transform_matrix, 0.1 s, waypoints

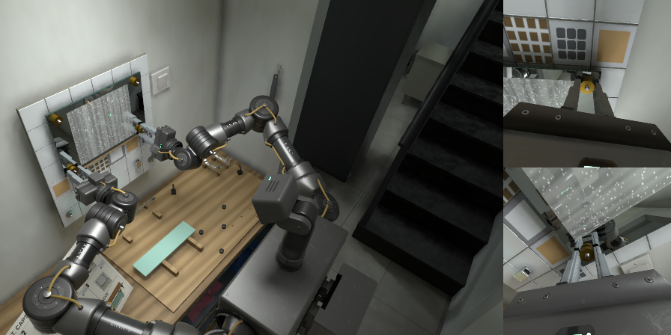R 717 -189 460, 100 -6 0, -2 -32 95, 26. L 730 81 459, 100 -5 -1, 5 98 17, 24. Base. Camera -57 506 1315, 31 -64 -70, -84 -54 12
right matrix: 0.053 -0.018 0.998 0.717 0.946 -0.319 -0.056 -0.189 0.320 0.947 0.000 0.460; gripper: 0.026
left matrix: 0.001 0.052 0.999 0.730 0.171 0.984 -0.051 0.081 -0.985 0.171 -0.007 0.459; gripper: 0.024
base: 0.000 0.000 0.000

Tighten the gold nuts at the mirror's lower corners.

right matrix: 0.043 -0.028 0.999 0.718 0.805 -0.590 -0.051 -0.188 0.591 0.807 -0.003 0.460; gripper: 0.015
left matrix: 0.019 0.046 0.999 0.730 0.455 0.889 -0.050 0.081 -0.890 0.455 -0.004 0.461; gripper: 0.015
